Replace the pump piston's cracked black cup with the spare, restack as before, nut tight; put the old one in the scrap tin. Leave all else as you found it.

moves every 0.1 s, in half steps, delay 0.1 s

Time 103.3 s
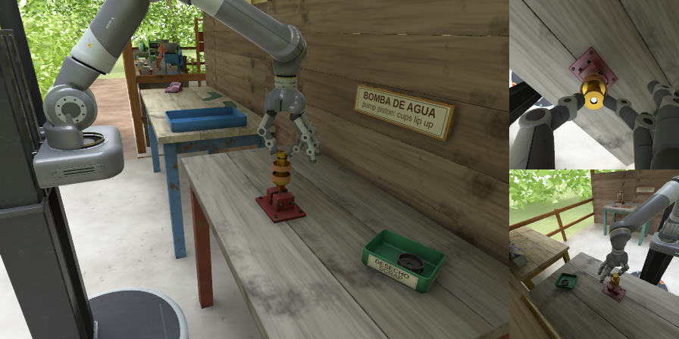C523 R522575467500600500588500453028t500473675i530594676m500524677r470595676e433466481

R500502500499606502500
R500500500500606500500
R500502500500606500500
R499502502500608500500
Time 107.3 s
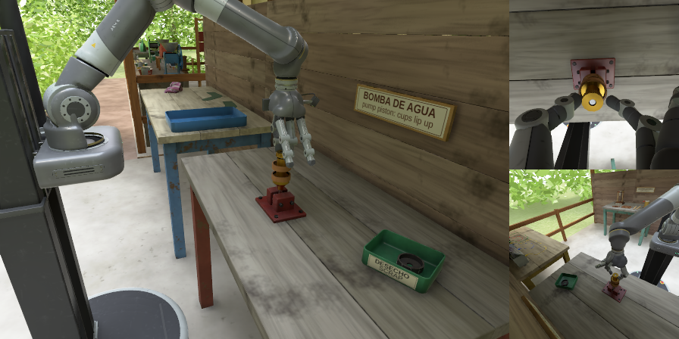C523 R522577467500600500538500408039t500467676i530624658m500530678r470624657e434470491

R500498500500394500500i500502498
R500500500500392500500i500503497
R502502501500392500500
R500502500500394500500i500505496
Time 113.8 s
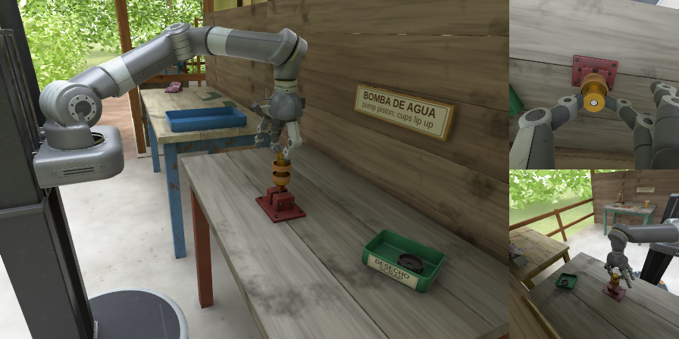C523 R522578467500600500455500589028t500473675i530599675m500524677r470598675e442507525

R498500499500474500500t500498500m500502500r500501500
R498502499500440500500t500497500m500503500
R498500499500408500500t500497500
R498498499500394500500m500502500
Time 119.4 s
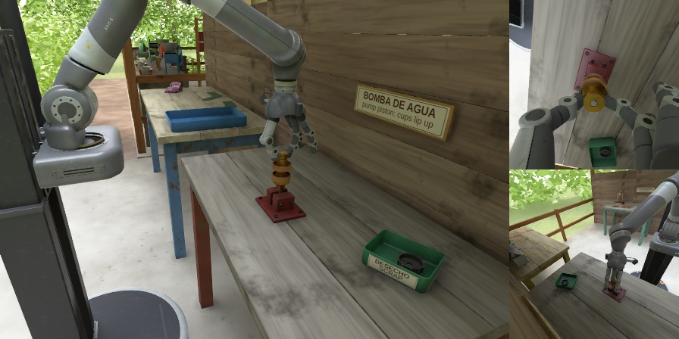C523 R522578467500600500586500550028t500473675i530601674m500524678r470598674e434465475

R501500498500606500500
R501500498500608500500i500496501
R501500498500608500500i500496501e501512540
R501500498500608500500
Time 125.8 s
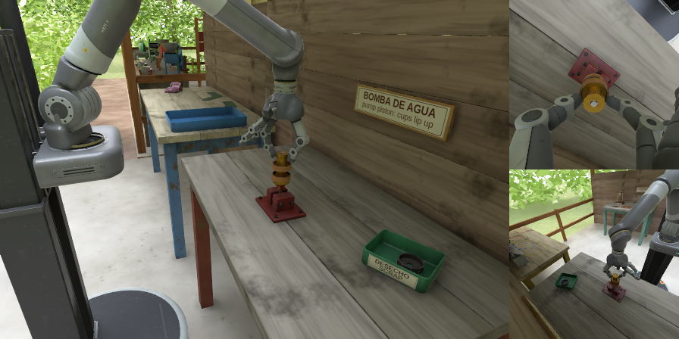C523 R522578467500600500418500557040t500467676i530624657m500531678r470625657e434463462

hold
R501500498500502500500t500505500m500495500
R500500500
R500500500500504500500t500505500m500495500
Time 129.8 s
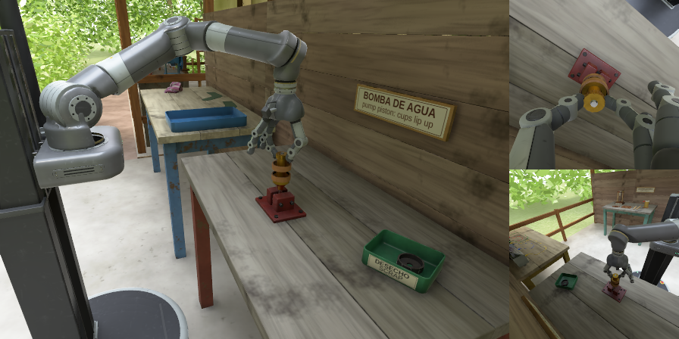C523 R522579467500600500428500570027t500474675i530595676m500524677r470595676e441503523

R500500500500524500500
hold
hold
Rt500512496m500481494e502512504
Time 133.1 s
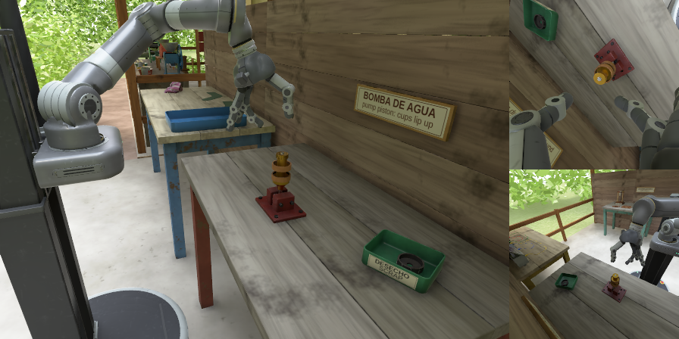C523 R514551467541591502415537537069t500452675i530624657m500545678r470625657e415492534

done
